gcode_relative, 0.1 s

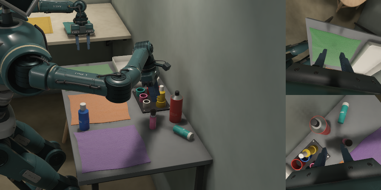R 537 -225 123, 20 -18 -96, -65 -76 0, 43. L 416 371 121, -5 -25 -97, 98 -17 -1, 42. Base. Camera -116 -1473 947, 37 78 -50, 91 -42 2

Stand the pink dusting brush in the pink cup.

T1 G91 G1 X-8.6 Y-10.7 Z-1.3 A0.0 B0.1 C0.3 S42.8
